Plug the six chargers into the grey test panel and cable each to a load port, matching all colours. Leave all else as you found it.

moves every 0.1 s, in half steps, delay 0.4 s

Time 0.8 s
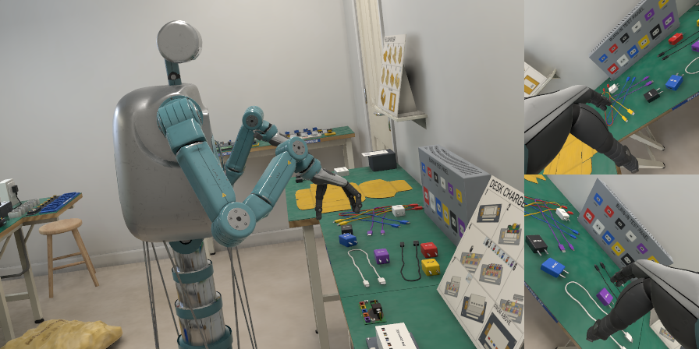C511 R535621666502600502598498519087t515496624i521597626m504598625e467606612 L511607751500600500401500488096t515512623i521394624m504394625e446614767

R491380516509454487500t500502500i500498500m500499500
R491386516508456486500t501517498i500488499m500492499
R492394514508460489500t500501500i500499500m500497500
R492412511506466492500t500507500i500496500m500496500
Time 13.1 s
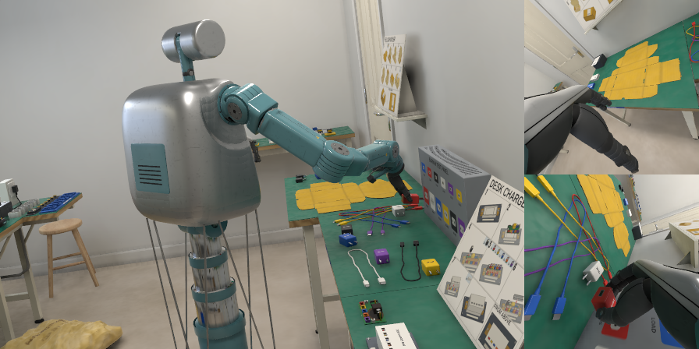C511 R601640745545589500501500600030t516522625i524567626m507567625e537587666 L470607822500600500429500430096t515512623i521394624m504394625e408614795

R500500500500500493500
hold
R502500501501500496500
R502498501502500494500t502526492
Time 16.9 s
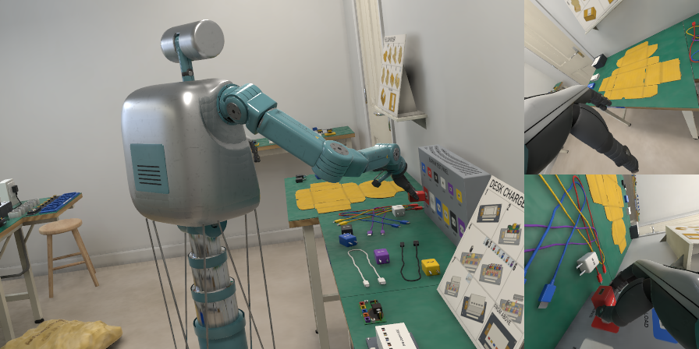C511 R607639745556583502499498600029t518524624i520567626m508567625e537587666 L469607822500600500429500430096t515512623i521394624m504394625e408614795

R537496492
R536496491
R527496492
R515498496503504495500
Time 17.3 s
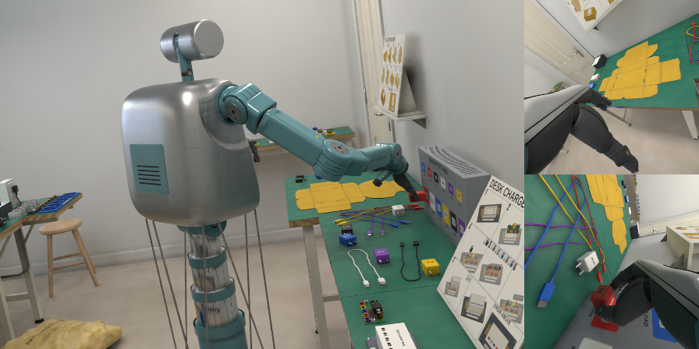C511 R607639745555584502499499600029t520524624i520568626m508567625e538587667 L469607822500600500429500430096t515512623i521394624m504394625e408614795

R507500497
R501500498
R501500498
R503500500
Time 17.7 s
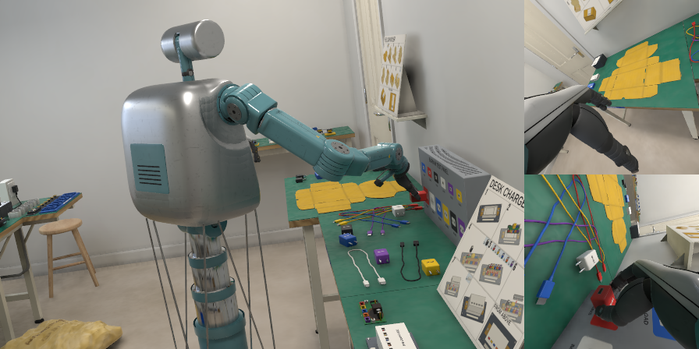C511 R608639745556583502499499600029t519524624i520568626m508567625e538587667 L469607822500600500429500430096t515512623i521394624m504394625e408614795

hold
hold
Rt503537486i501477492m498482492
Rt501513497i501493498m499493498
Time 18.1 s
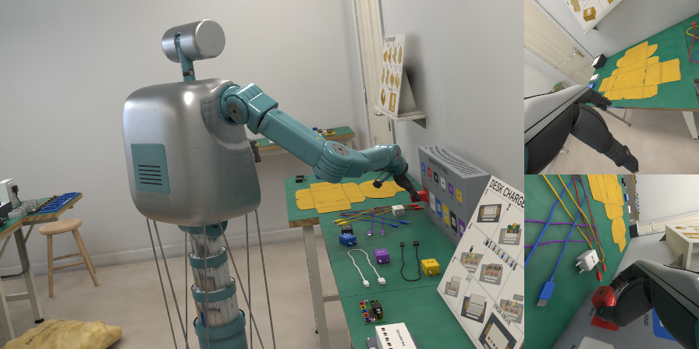C511 R608640745557582502500498600029t517524624i519567626m507567625e537587666 L470607822500600500429500430096t515512623i521394624m504394625e408614795

Rt500499500i500501500m501500500
Rt500499500i499501500m501501500
Rt500499500i499502500m500502500
Rt500499500i499502500m500502500
Rt499495500i499505500m500505500
Rt498490500i502510500m500510500
Rt498488500i502515500m500514500
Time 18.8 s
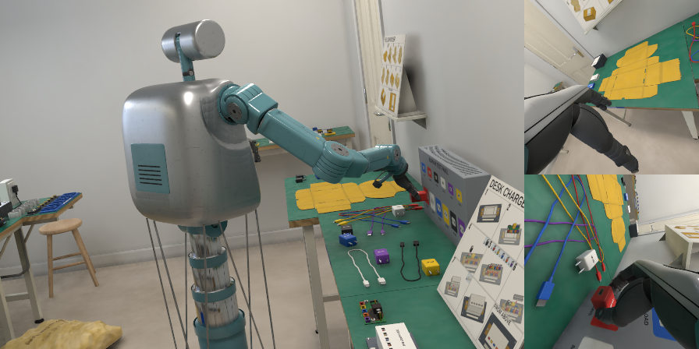C511 R608640745557582502500498600034t517520624i519570626m507570625e537587667 L470607822500600500429500430096t515512623i521394624m504394625e408614795

Rt499492500i502510500m500510500
Ri503505500
Rm499501500
R497498500t500501500
R483482500t500501500
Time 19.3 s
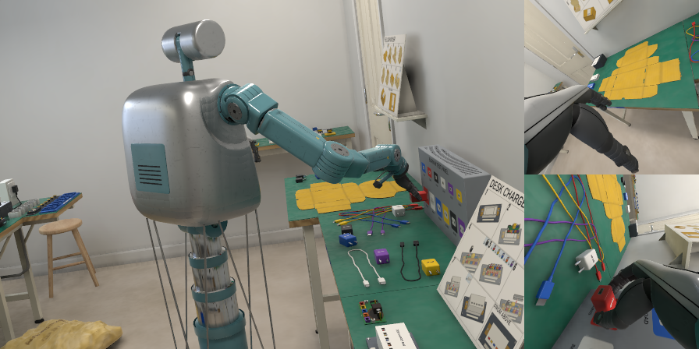C511 R608640745557582502500497600052t516512625i521579626m507579626e537587666 L470607822500600500429500430096t515512623i521394624m504394625e408614795

R466468503500504500500
R456464511500518503500e476522493
R460468518502536504500
R474482523504550505500
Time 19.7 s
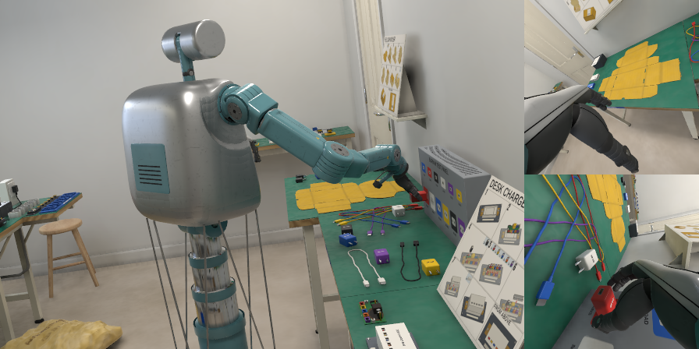C511 R608639745557582502500497600061t515509625i523584626m506584626e537587666 L470607822500600500429500430096t515512623i521394624m504394625e408614795

R489498526504556505500
R495506528504558505500
R496506529504556505500
R496506529504556505500
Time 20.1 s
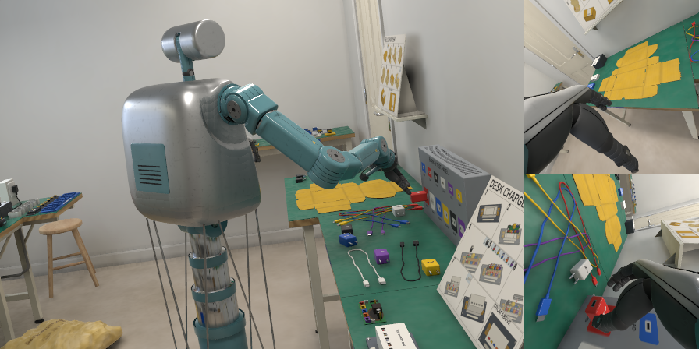C511 R600633747555583495513497599060t515509625i524584626m506584626e532592665 L469607822500600500429500430096t515512623i521394624m504394625e408614795

R499508529504556505500
R499508529502556504500
R498508528502556504500
R498508528504556505500
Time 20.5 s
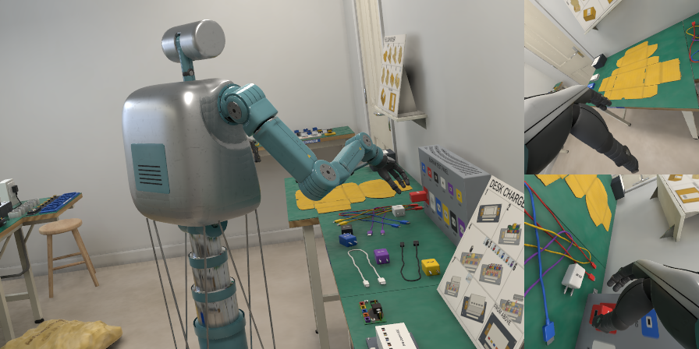C511 R598633751546586477552495586060t515509625i524584626m506584626e526602682 L470607822500600500429500430096t515512623i521394624m504394625e408614795

R498508528504556505500e506480582
R499508526504556505500e521466571
R500512524502554504500e527458563
R499526522503548502500e518458561
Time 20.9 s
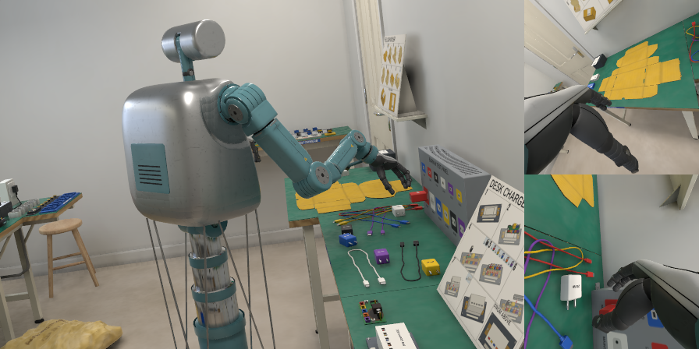C511 R597635757530588463582496557060t515509625i524584626m506584626e522605701 L470607822500600500429500430096t515512623i521394624m504394625e408614795

R500540517503540502500
R498546510503526502500
R498546503
R500530500502502501500
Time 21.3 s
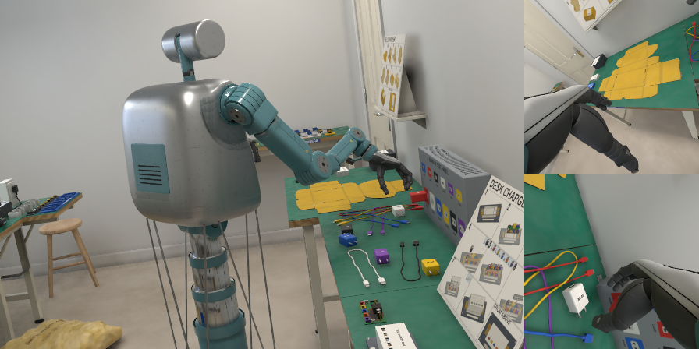C511 R596637762510590457598499520060t515509625i524584626m506584626e526599717 L470607822500600500429500430096t515512623i521394624m504394625e408614795

hold
hold
R500500500
R500504500t500502500m500497500
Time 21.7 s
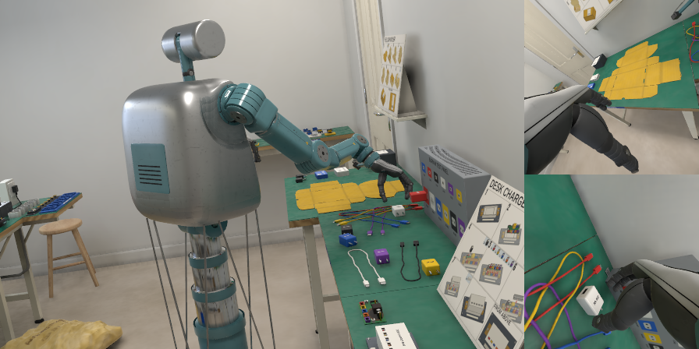C511 R595646764500591458600500500060t515509625i524584626m506584626e526593727 L470607822500600500429500430096t515512623i521394624m504394625e408614795

R501520498t500505500i500498500m500495500
R501536498498500499500m500495500
R500538500t500504500m500495500
R502532501500500500500t500504500i500497500m500495500
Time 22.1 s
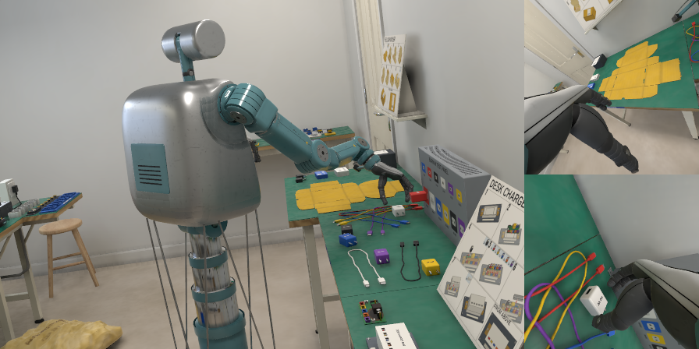C511 R595647765500591458600500500060t515509625i524584626m506584626e526593727 L470607822500600500429500430096t515512623i521394624m504394625e408614795

R500518500t499504500m500495500
R500506500t499504500i500496500m500495500
Rt500504500i500495500m500495500
Rt500504500i500494500m500494500
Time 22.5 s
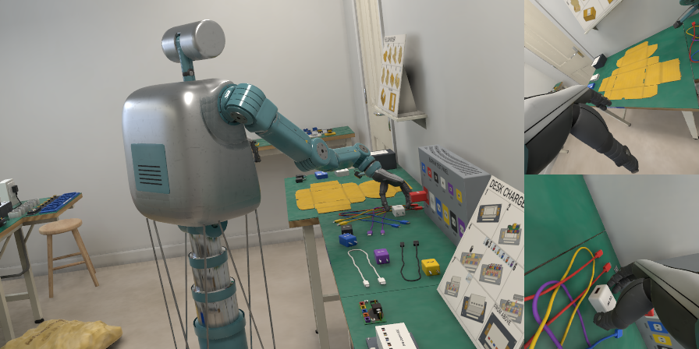C511 R595654764500590457600500499051t516514625i523583626m506578626e526592729 L470607822500600500429500430096t515512623i521394624m504394625e408614795

Rt500504500i500494500m500494500
Rt500504500i500493500m500494500
Rt500500499i500493500m500499500
Ri500492499
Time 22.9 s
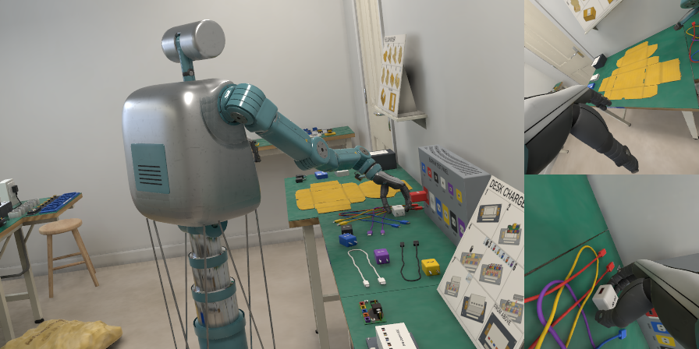C511 R595656764500591458600500499041t515519625i523578626m506572626e526591730 L470607822500600500429500430096t515512623i521394624m504394625e408614795

Ri500492499
R500496500t500504500i500497499m500496499
R498474499500498500500t501515497i499494498m500492497
R499452494500492500500t502525495i499491497m500489496
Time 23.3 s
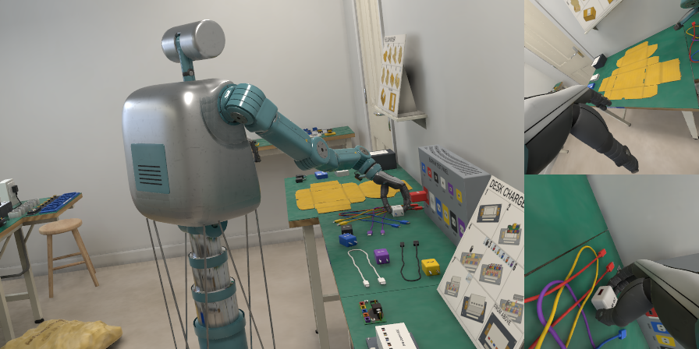C511 R595656764500591458600500499034t515520624i523569626m506569626e526591730 L470607822500600500429500430096t515512623i521394624m504394625e408614795

R495448479500476500500t502527493i499488496m500489495
R489456463500460500500m500488495
R483470451499450502500
R481482447497444500500i498488497
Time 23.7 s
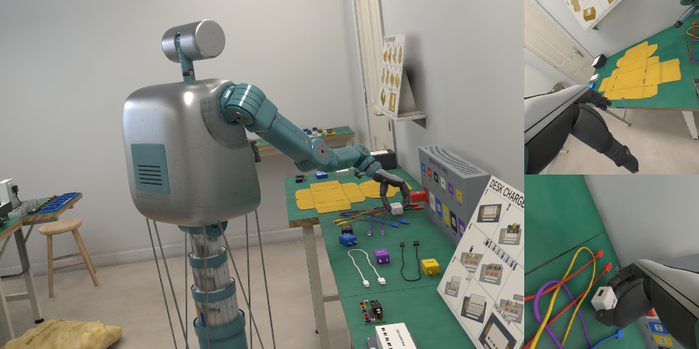C511 R595652764500591458600500501032t515520624i524567625m506567625e526592729 L470607822500600500429500430096t515512623i521394624m504394625e408614795

R481490447500440500500
R482490446500440500500
R485490445500440500500
R484492447500440500500e509476372
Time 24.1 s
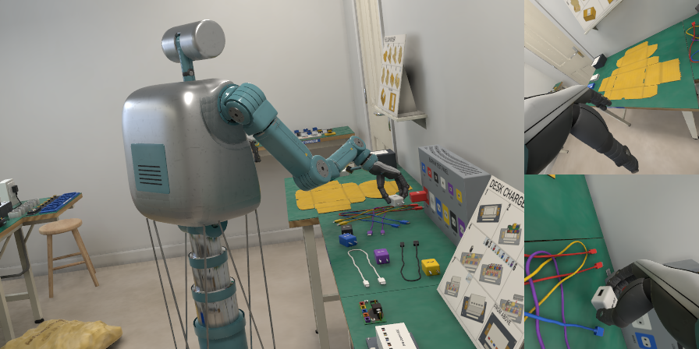C511 R593644756512591459595500530030t515521624i525566625m507567625e524602711 L470607822500600500429500430096t515512623i521394624m504394625e408614795

R484492447500440500500
R483490444499440502500
R485490445500440503500
R488492445502442501500t503526493
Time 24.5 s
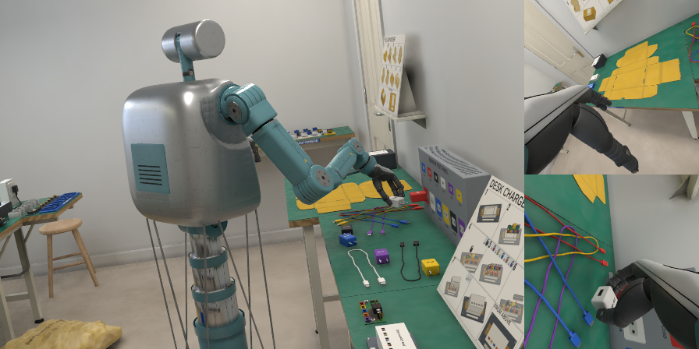C511 R590642745529590468573500568030t515521624i524566625m507567625e522605685 L470607822500600500429500430096t515512623i521394624m504394625e408614795

R492494448502446501500
R502494452499450502500
R521496463499462502500
R541500473500474500500
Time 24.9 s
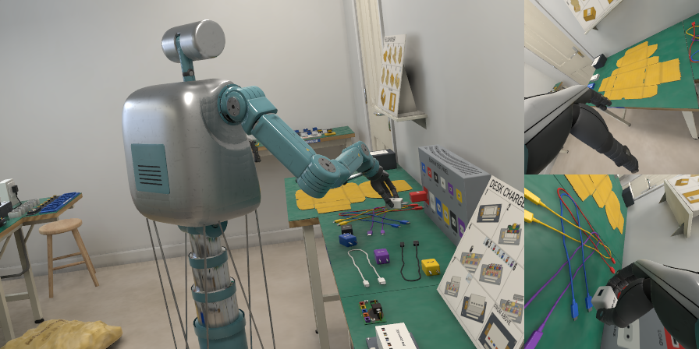C511 R586640734540590484537501593030t515521624i524566625m507567625e525594659 L470607822500600500429500430096t515512623i521394624m504394625e408614795

R550502484502486501500
R551502494
R544502499500500500500
R542504500
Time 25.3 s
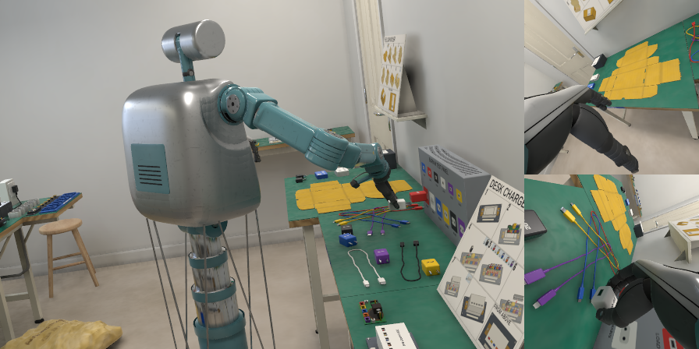C511 R588639726543590497505501600030t515521624i524566625m507567625e532574645 L470607822500600500429500430096t515512623i521394624m504394625e408614795

R527502500
R512500501
hold
hold
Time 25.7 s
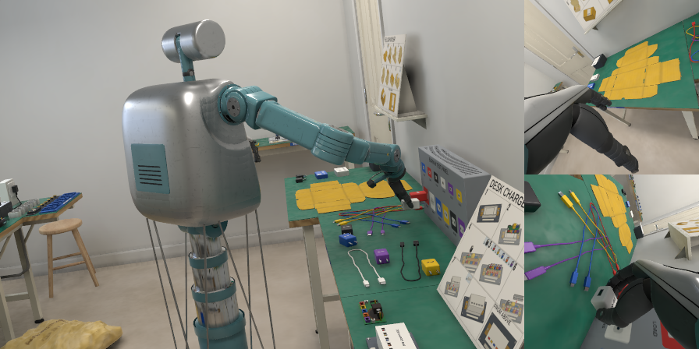C511 R598640725543590499501501600030t515521624i524566625m507567625e536572649 L470607822500600500429500430096t515512623i521394624m504394625e408614795

R502500501501500498500
R504502501501500496500t504526493
R506502502
R506500502500502497500
R508500503501502496500
